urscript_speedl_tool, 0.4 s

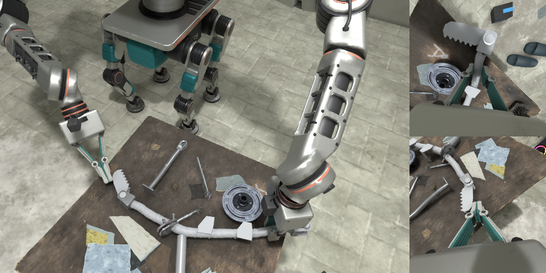R -242 720 413, 36 75 -56, -84 -1 -55, 0. L 190 711 270, -1 100 -1, 14 -1 -99, 22. Camera 750, 3 79 61, 100 -4 0

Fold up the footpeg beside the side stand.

speedl(in_tool([0.010, -0.070, 0.007, 0.00, 0.00, 0.00]), a=5) # right
rq_move(255) # right
speedl(in_tool([0.000, 0.000, 0.000, 0.00, 0.00, 0.00]), a=5) # left
rq_move(255) # left
